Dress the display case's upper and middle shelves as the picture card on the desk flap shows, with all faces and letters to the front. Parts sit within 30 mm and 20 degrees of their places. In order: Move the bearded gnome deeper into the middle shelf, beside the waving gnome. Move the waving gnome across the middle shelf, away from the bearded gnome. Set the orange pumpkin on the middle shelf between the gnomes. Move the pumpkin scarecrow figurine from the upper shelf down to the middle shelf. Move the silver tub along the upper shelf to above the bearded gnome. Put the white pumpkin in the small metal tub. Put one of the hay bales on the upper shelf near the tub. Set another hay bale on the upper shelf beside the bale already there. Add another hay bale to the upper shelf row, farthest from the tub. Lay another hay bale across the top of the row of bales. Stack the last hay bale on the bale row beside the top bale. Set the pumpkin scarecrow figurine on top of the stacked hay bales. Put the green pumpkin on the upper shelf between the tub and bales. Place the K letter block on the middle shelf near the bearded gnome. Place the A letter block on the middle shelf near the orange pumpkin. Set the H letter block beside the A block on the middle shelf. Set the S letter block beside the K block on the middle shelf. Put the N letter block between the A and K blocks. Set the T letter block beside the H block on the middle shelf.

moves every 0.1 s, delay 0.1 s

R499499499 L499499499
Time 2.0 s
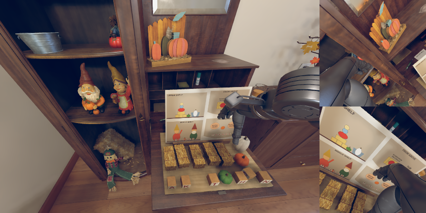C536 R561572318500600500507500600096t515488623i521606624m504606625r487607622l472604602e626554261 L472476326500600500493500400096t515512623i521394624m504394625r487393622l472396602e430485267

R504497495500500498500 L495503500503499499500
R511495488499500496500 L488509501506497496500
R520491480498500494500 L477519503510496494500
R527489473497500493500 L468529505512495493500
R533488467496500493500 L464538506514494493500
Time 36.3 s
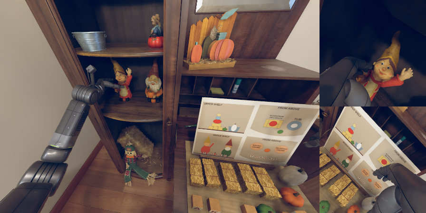C536 R604563280500600500494500600096t515488623i521606624m504606625r487607622l472604602e634554194 L437565397562535570573506432096t515512623i521394624m504393625r488394622l472396602e406596287

L537506451493513507500e483502487
L539505453492513507500
L542504455492513507500
L542504456492513507500
L543505456492513507500
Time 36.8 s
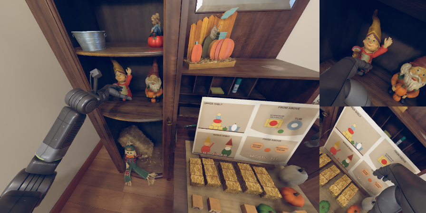C536 R604563279500600500494500600096t515488623i521606624m504606625r487607622l472604602e634554195 L456568373569550552558505418096t515512623i521394624m504393625r488394622l472396602e399597281

L542506457492514507500
L542507458493514507500
L542509458495514508500e507497507
L542511458496513508500e509498508
L542511458496513508500
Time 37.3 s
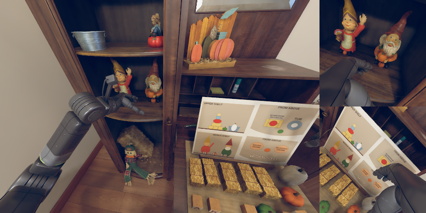C536 R604563279500600500494500600096t515488623i521606624m504606625r487607622l472604602e634554195 L479573349571565529536502407096t515512623i521394624m504393625r488394622l472396602e402596285

L542511459496513507500
L543511460496513507500
L542510462496513507500
L539509465496512507500
L530507473497510506500
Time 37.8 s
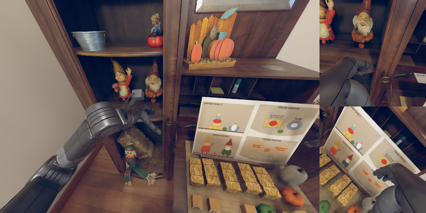C536 R604563279500600500494500600096t515488623i521606624m504606625r487607622l472604602e634554195 L498579331567574511518499402096t515512623i521394624m504393625r488394622l472396602e411597290

L519504483497508505500
L508501492498505503500
L502499497
hold
hold
hold
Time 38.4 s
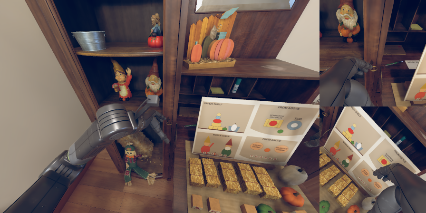C536 R603563279500600500494500600096t515488623i521606624m504606625r487607622l472604602e634554195 L505580325563578503508497400096t515512623i521394624m504393625r488394622l472396602e418596294

R499498499 L499498500
R499493499e499490494 L499494499e502496498
R499487498e498479491 L499487499e504491495
R499481498501500500500e498470489 L499480498e505486491
R498476498e499467490 L499476498501500500500e505481490
R499471499e500466494 L499472498e505478491
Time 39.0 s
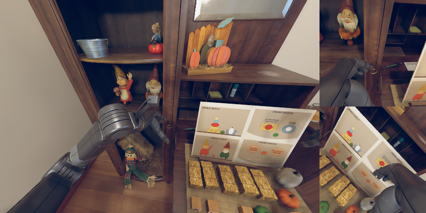C534 R604563282500600501494499600096t515488623i521606624m504606625r487607622l472604602e633554196 L505581328563578503508497400096t515512623i521394624m504393625r488394622l472396602e419598296

R499469499e501467498 L499470500e506476493
R499472500e501470498 L499473501e505477493
R499476500e501472497 L499476501e503478492
R499477500e500472497 L499477500e502478492
R499476500e500472497 L499477500e502478492
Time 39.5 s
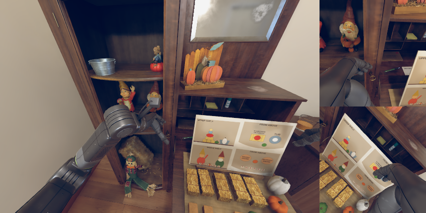C531 R604564289500600501494499600096t515488623i521606624m504606625r487607622l472604602e634552202 L505581335563578503508498400096t515512623i521394624m504393625r488394622l472396602e422601299

R499476501e501472498 L499476500e503477493
R499475501e501473499 L499476500e503477493
R499476501e501473499 L499476500e503477494
R499478500e500473497 L499478500e502479494
R499478500e500474498 L499479501e502479494
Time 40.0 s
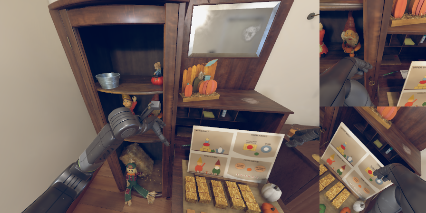C528 R605566295500600501494499600096t515488623i521606624m504606625r487607622l472604602e635552207 L506583341563578503508498400096t515512623i521394624m504393625r488394622l472396602e423603301

R499476501e500473499 L499477501e503478495
R498476501e500473499 L499477501e504478495
R498476501e500472499 L499478500499500500500e504479495
R499476501e500472498 L499478500e504479495
R499475501499500500500e500471498 L499475501e505478496
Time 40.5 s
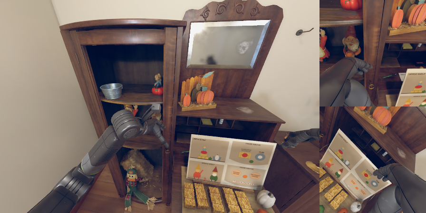C527 R605567299500600501494499600096t515488623i521606624m504606625r487607622l472604602e635552210 L506585345563578503508497400096t515512623i521394624m504393625r488394622l472396602e425605302

R499477501e499469497 L498477501e504480496
R498480501e498471495 L498481501e504483495
R499486500e498474493 L499487500e504488494
R499492500e498482494 L499492500e505495496
R499497500
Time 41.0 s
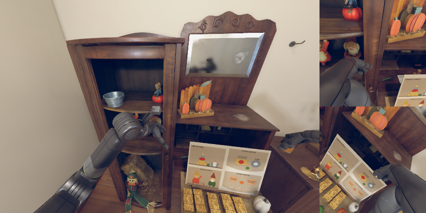C526 R605570301500600500494500600096t515488623i521606624m504606625r487607622l472604602e635548209 L506587347563578503508497400096t515512623i521394624m504393625r488394622l472396602e427607301

hold
hold
hold
hold
hold
L499499500 B501498496
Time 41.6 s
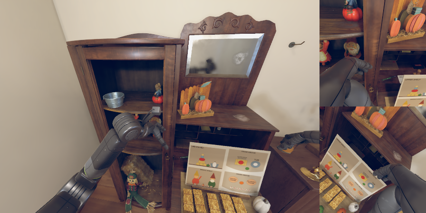C526 R605569301500600500494500600096t515488623i521606624m504606625r487607622l472604602e635547209 L506587347563578503508497400096t515512623i521394624m504393625r488394622l472396602e428607301

B504493485
B508486469
B512479453
B515474441
B516470434
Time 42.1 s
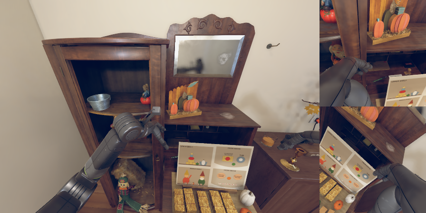C526 R605569301500600500494500600096t515488623i521606624m504606625r487607622l472604602e635547212 L507587347563578503508497400096t515512623i521394624m504393625r488394622l472396602e426607299

B516469431
B516469432
B515472437
B513477448
B509483462
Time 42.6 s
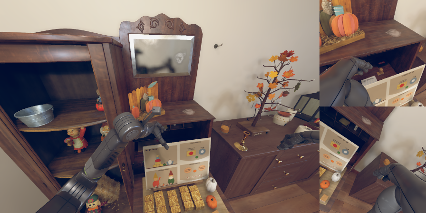C526 R605570301499600500494500600096t515488623i521606624m504606625r487607622l472604602e633547211 L506587347562578503508497400096t515512623i521394624m504393625r488394622l472396602e424607299

B506490477
hold
hold
hold
hold
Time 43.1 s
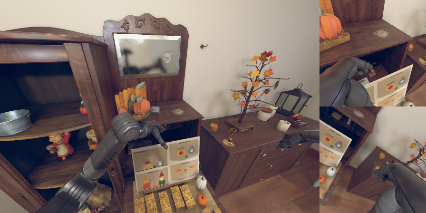C526 R604569301500600500493500600096t515488623i521606624m504606625r487607622l472604602e635548210 L505587347563578503508497400096t515512623i521394624m504393625r488394622l472396602e427607301

hold
hold
hold
hold
hold
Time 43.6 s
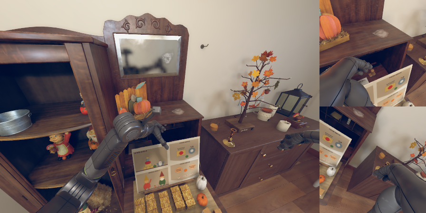C526 R605569301499600500494500600096t515488623i521606624m504606625r487607622l472604602e634547209 L506587347562578503508497400096t515512623i521394624m504393625r488394622l472396602e427607301

hold
hold
hold
hold
R499499500
L499499500
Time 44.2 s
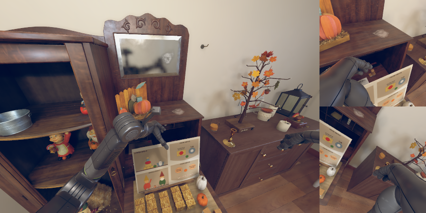C526 R605569301500600500494500600096t515488623i521606624m504606625r487607622l472604602e635547209 L506587347563578503508497400096t515512623i521394624m504393625r488394622l472396602e428607301

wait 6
L499500500500501500500t500498501m500501500
L500501500502505501500t500488502i500506502m500506500r500505500l500504502
L502503499504510503500t500484501i500511501m500512500r500511500l500509505
L506507497506514504500i500510501m500512500r500511500l500507504
L510512495507517504500t500496500i500510500m500511500r500510500l500503502
L513518494508519504500t499499500i500504500m500505500r500504500l500503501
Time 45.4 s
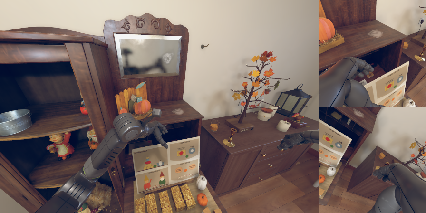C526 R605569301500600500494500600096t515488623i521606624m504606625r487607622l472604602e635547209 L507588346560580499497501400078t516497624i521404626m504404625r488404622l472403606e426607301

L516522492509519505500i500504500m500503500r500504500l500504502
L518524491509518505500t500495500i500499500m500499500l500504502
L519525490509519504500t501491500i500501500m500501500
L519525491508519504500t500501500
L519525491509518504500t500503500i500502500
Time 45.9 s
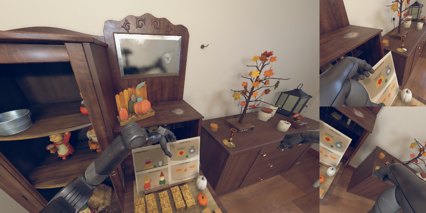C526 R605569301500600500494500600096t515488623i521606624m504606625r487607622l472604602e635547209 L516599342552585493465514407068t515492624i521409626m504409625r488410622l472408608e425611297

L519526491509518504500
L518526491509518504500t500502500
L518525491509518504500
L518525491509519505500
L518526492509519505500
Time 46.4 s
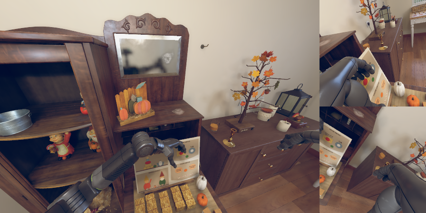C526 R605569301500600500494500600096t515488623i521606624m504606625r487607622l472604602e635547209 L525612338543590492437523426070t515496624i521411626m504410625r488410622l473409609e426613296

L517525493510518505500
L517526492510518504500
L517526492509518504500
L517526492509518504500
L518526492509518505500
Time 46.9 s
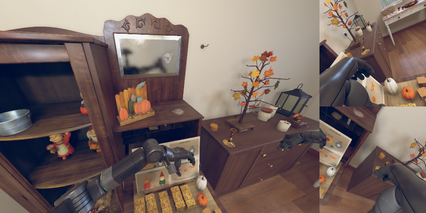C526 R605569301500600500494500600096t515488623i521606624m504606625r487607622l472604602e635547209 L534626334533594494416526453070t515496624i521411626m504410625r488410622l473409609e429613297

L518527491510518505500
L518527491510519505500
L518527491510519505500
L518527491509518505500
L518528490509518505500
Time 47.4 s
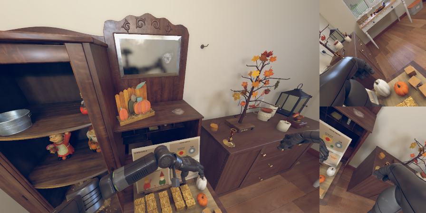C526 R605569301500600500494500600096t515488623i521606624m504606625r487607622l472604602e634547209 L542639330523597501404523486070t515496624i521411626m504410625r488410622l473409609e437612299

L519527490509518505500
L519527490510518505500
L518527490510518505500
L516528491510518505500
L515527493509518505500
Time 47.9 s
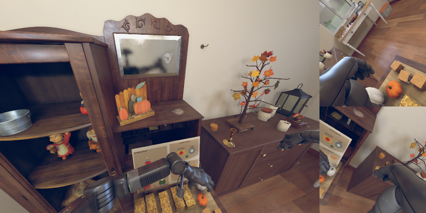C526 R605569301500600500494500600096t515488623i521606624m504606625r487607622l472604602e634547209 L552653325516598511403514519070t515496624i521411626m504410625r488410622l473409609e448612300

L512526496509518505500e525492503
L509525498509517504500e523488505
L505519500507512503500e517489505
L502512501505508502500e512492503
L500505500
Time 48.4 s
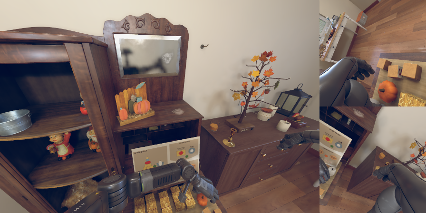C526 R605569301500600500494500600096t515488623i521606624m504606625r487607622l472604602e634547210 L557666324513597521412502547070t515496624i521411626m504410625r488410622l473409609e459608301

L499501500
L499499500500500500500
hold
hold
hold
L500510500e505499500
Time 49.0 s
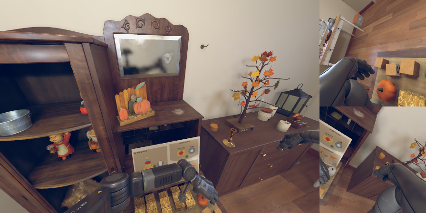C526 R605570301500600500494500600096t515488623i521606624m504606625r487607622l472604602e634547209 L558668324513597522413500550070t515496624i521411626m504410625r488410622l473409609e460607302

L500520501e509499499
L501526503
L502524505
L502522504
L502517503
